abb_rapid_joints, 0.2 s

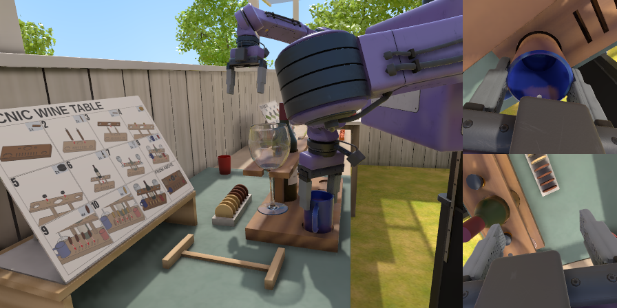R joints 155 73 43 117 -31 -105 11, 430 -297 1123, 10 18 -98, 87 -50 -1, 94. L joints 84 15 73 124 -83 -88 73, 269 -38 861, 3 -8 -100, -91 -42 1, 71. Torso joints 771. Base. Camera 449 654 1153, 3 -97 -24, -100 -2 -5
T_ROB_R: MoveAbsJ [155.2,73.2,43.1,117.2,-30.6,-104.9,11.3], vmax, fine, tool0;
T_ROB_R: g_MoveTo 94.0;
T_ROB_L: MoveAbsJ [84.0,14.8,72.6,123.7,-83.3,-88.1,73.2], vmax, fine, tool0;
T_ROB_L: g_MoveTo 70.9;
Set_torso [771.1];
Set_base [0.0,0.0,0.0];

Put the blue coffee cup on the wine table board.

T_ROB_R: MoveAbsJ [155.2,73.2,43.1,117.1,-30.5,-105.0,11.3], vmax, fine, tool0;
T_ROB_L: MoveAbsJ [84.1,14.7,72.6,123.7,-83.3,-88.1,73.2], vmax, fine, tool0;
T_ROB_L: g_MoveTo 60.9;
Set_base [0.2,0.0,0.0];
